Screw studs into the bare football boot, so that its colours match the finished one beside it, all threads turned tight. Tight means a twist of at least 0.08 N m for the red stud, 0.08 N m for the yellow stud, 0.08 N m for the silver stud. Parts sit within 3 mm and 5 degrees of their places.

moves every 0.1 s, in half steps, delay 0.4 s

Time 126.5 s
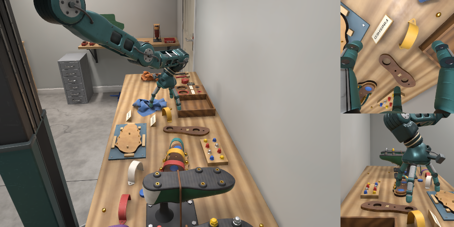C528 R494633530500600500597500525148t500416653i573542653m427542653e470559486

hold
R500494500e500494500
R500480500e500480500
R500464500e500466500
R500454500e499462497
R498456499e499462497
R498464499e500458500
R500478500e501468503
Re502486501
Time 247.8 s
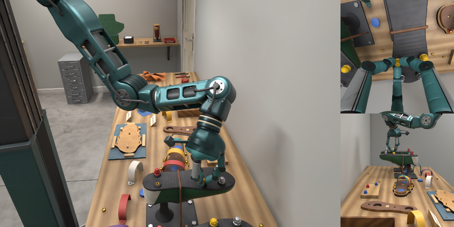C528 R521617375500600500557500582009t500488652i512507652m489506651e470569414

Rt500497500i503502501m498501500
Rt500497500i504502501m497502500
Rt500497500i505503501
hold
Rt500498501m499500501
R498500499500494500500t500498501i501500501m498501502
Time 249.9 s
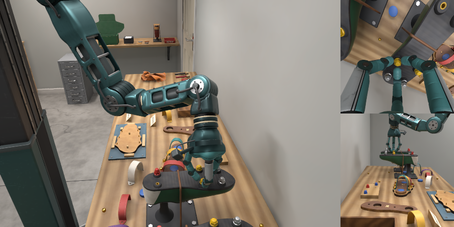C528 R521617375500600500492500600019t500482652i516509652m484509652e460575417

R530506517
R496504518
R455502511
R454500503
R470504493
R500500466t500506498
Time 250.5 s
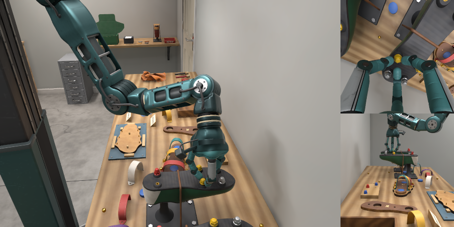C528 R524618377500600500492500600019t500482652i516509652m484509652e462574418

R518500445
R531500469t500501500
R530502511t500499500m507496497
R530500534m504498499
R528498540m501499500
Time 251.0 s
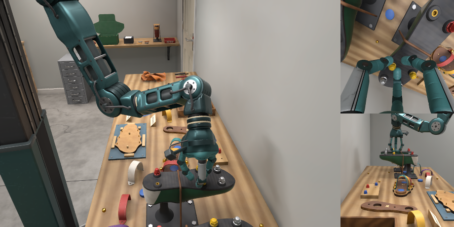C528 R518618376500600500492500600022t500482652i516509652m482510653e458576418

R493498531i493496498
R453500517i493496498
R452502502i498499499
R465508490t500504499
R494506464t500505499i501501500
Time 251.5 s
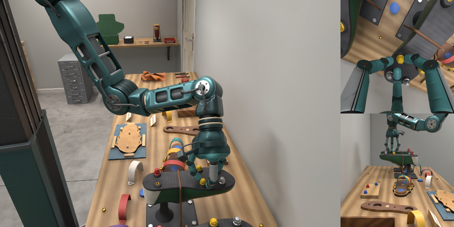C528 R525618377500600500492500600023t500482652i520512654m485509652e463574417

R516500444
R528498470t500501500
R531502514m508496497
R533502533t500499500
R529498538i498499500m501499500
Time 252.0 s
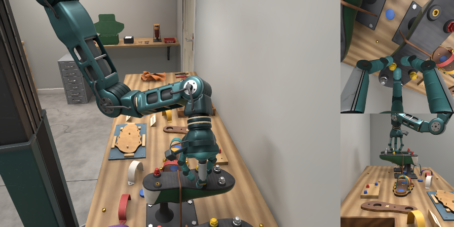C528 R518618374500600500492500600023t500482652i515509652m479512655e459575416

R491496531i494496498
R451498516i493496498
R453502500i498499499
R470508489t500505499
R497506463t500505499
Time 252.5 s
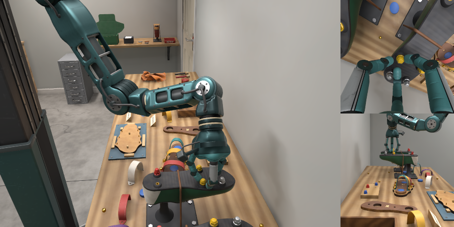C528 R525618378500600500492500600021t500482652i518511653m485509652e462575418

R518500445
R528498470
R529502513t500499500m507496497
R532500535
R528498540i499499500
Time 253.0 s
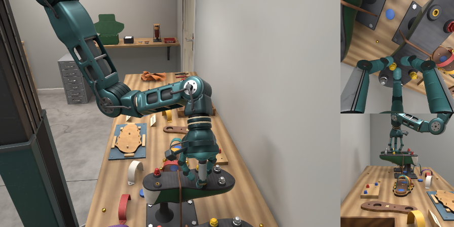C528 R518618374500600500492500600023t500483652i515509652m479512655e459575416

R492498529i494497498
R454500515i494497498
R454502503i498499499
R467506490t500505498
R497502463t500507498i501500500
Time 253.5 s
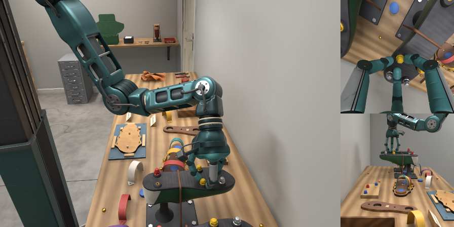C528 R525618378500600500492500600021t500482652i518510653m485509652e462575418

R516500444
R530498470t500501500m503498499
R532502512t500499500m508496497
R533500533
R529498538i498499500m501499500
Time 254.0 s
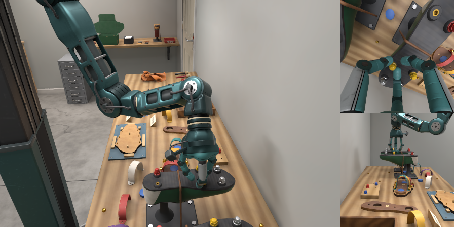C528 R518618375500600501492499600021t500482652i515509652m482511653e458576418

R491498531i493496498
R451500516i493496498
R452502502i498499499
R469508491t500504499
R496506469t500505499
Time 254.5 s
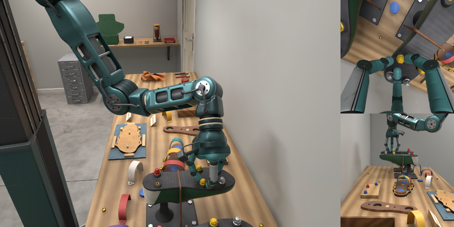C528 R525618377500600500492500600021t500482652i519511653m485509652e462575418

R516500450
R518498457t500501500m502499499
Rt500499500m507496497
Rm506496497
hold
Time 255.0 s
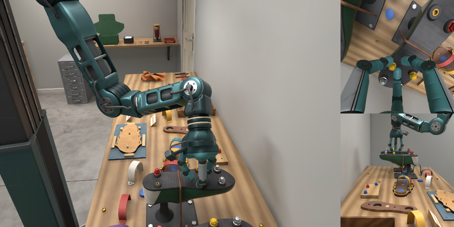C528 R518618376500600500492500600020t500482652i515509652m483510653e457576418

Rm501500500
Rm499501500
R503500503
Rm499501500
Rm499501501
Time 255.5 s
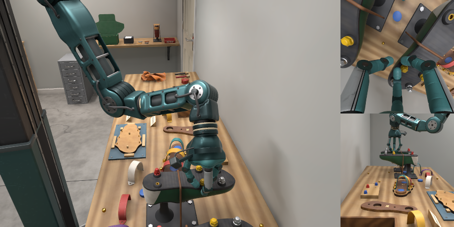C528 R520618370500600500492500600018t500482652i515509652m485508652e460575415

R499500502
hold
hold
R512500515
R525500530
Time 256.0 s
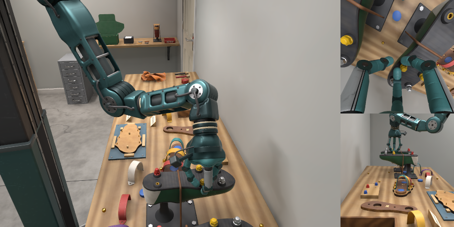C528 R520618370500600500492500600019t500482652i515509652m484509652e460575415

R531500537
R529500536i498499500
R493500525
R450500514
R451500501
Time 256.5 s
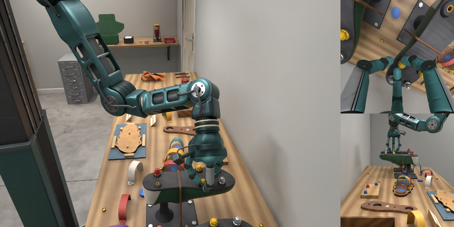C528 R523618375500600500492500600022t500482652i519511653m484509653e462574417

R463506491
R491508465t500505499
R515504446t500504500
R529500472t500501500
R532504512m507496498
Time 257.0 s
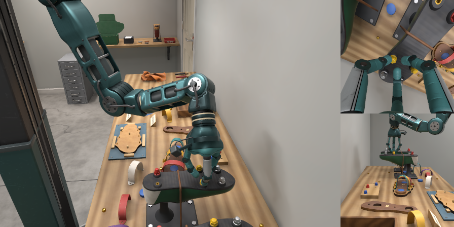C528 R520617378501600499492501600022t500478653i516509653m484509653e457577419

R533502533t500499500
R529498538m501499499
R492496529i494496497
R451498516i495497498
R452502502i499499499
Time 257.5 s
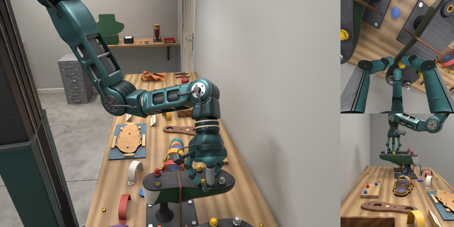C528 R523619374499600500492500600022t500483652i520512654m484509653e462574417

R465510490
R491510465t500505499
R515504446
R529498472t500501500m502499500
R532502512t500499500m507496498
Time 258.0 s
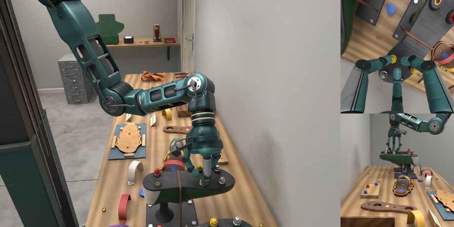C528 R519617378501600499492501600020t500480653i515509652m485509652e457577419

R533500533i501500501
R529498538m501499500
R492498529i494497498
R451500516i495497498
R452502502i498499499
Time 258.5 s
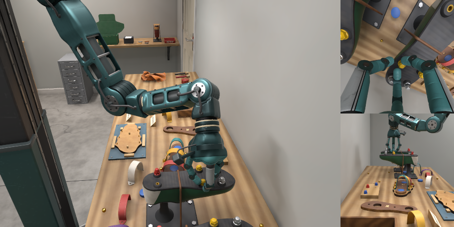C528 R522619373499600500492500600021t500483652i518510653m483510653e461574416

R465508490
R491508465t500505499i501500500
R515504446t500503499
R529500472t500501500
R532502512t500499500m507496497
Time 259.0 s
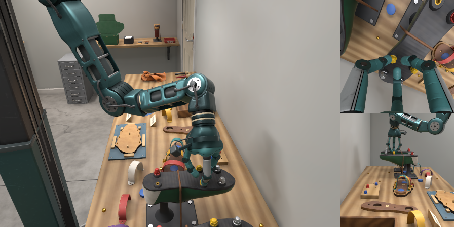C528 R520617378501600499492502600021t500478653i515509652m485509653e457577419

R533500531
R529498536m501499499
R490496528i493496498
R449498518i494497498
R452502502i498499499
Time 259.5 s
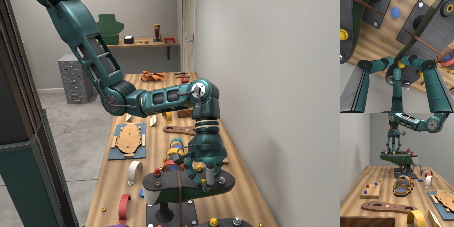C528 R523619374499600500492500600023t500482652i520512654m484509653e462574417

R469508491t500504499
R496506469t500506499i501501501
R515502452
R520500480t500501500
R514504514499494502500t500499500
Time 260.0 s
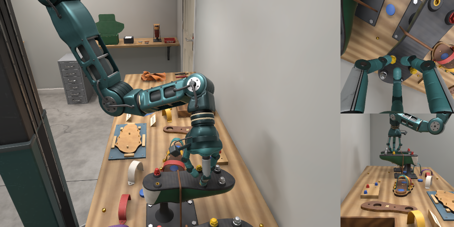C528 R519618378501600499492501600021t500478653i515508652m485509652e457577419

R507504522500456500500m504498499
R500500511501416498500m501499500
R497498503501400498500
R498498499500404500500
R501500498498440499500
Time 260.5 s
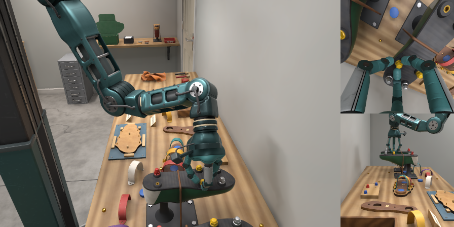C528 R521619375499600500490500600019t500483652i516509653m484509652e460575417

R503502497499478497500
hold
R498500499500500500500
hold
Rt500503500i497498499m502499500
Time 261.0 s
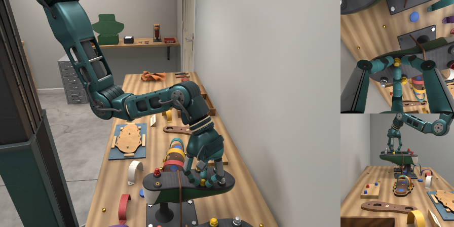C528 R521619376500600500424500565019t500482652i516509653m485509652e451579417

R500500500t500505500i495497499m504498500
Rt500505500i495497500m504498500
Rt500499500i499500500m504497500
Rm504497500
Rt500505498i494497497m504498498
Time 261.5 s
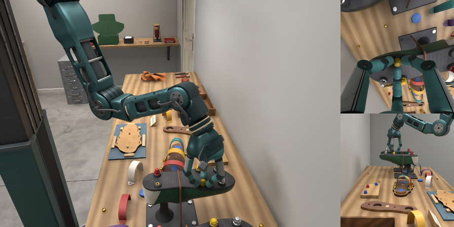C528 R521619376500600500424501565018t500483652i515509653m485509652e451579417

Rt500511496i487493494m510494494
Rt500513494i484491491m513492491
hold
Rt500512494i484491491m513492491
R499500502500504500500t500513493i482490489m515491490
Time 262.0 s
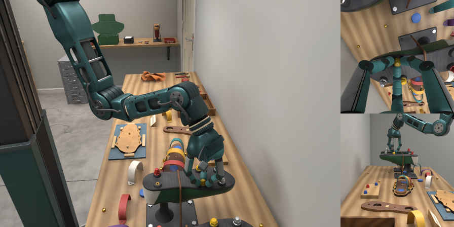C528 R521619376500600500424500565013t500484653i514508653m489506653e451579417

R499500502500526500500t500515493i481489488m517491489
R499500502502550501500t500516492i480489487m517490488
R499500502502562501500
R499500502500564500500t500514493i482490489m515492490
R499500502499564502500t500515492i480489488m517491489
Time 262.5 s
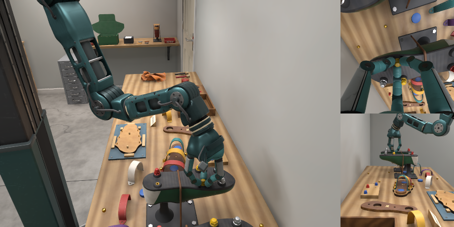C528 R521619376500600500426500568010t500486652i512507652m490506652e452579418

R499498502499560502500i480489488
R499498502500538500500i480490488
Ri480490488
hold
hold
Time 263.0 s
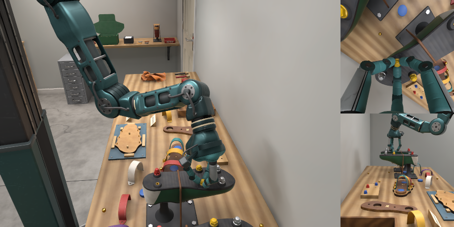C528 R521619376500600500474500597009t500486652i512507652m490506652e458576418

R499500502500530500500
R499500502500560500500t500516492i480490488m517491490
R499500502500570500500i480490488m517491490
R498500499499566502500i480490487m515492490
R494500500501542503500t500518490i480490487m513493491
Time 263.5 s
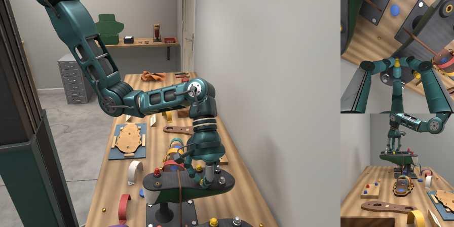C528 R521619376500600500485500599009t500486652i512507652m490506652e459576418

R491500501501516503500i479489487m512494493
hold
Ri478488486m510495495
Rt500513493i483491490m508496496
Rt500505498i494497497m503499498
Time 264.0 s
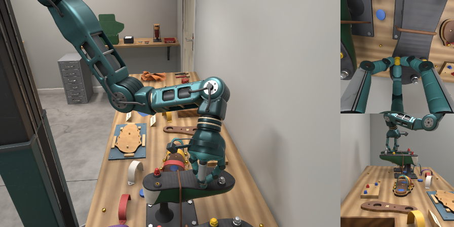C528 R522619376501600500536500593008t500486653i513508653m494504649e467571416

R492496504t500499500i501500500m500500499
R492486505t500499500m499500500
R495474509502496501500t500499500i502501500m499500500
R506468525500484500500t500498499m498501500
R517470542500472500500t500496500i503502500m494504501
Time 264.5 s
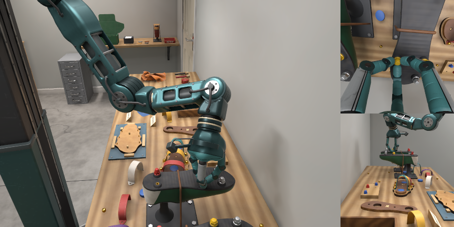C528 R522618376500600500537500593011t500484653i514508653m492505650e467571416

R521482559500466500500m493504502
R525492566500466500500m494503502
R524498568500466500500m496502501
R524500568500464500500
R523500570502464501500
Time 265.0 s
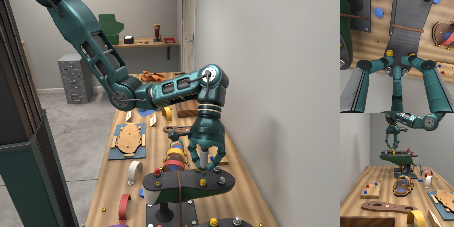C528 R524612384500600500520500598019t500480653i517510653m487507651e466572419

R524500568502466501500
R524500568500466500500
R526502569501466498500
R526504569501466498500
R524506568500466500500
